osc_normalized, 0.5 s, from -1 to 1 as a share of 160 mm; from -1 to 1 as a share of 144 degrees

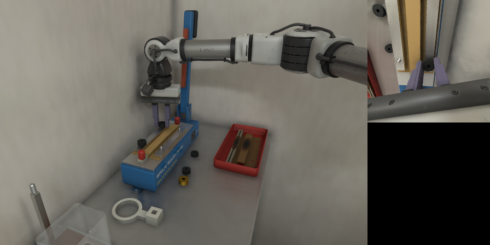R 882 -37 98, 0 0 -100, 78 62 0, 22. Base. Camera 345 405 428, 64 -64 -43, -71 -71 0

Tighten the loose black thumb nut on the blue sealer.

[0.006, 0.003, -0.001, 0.000, 0.000, -0.109, 0.38, 0.000, 0.000, 0.000]
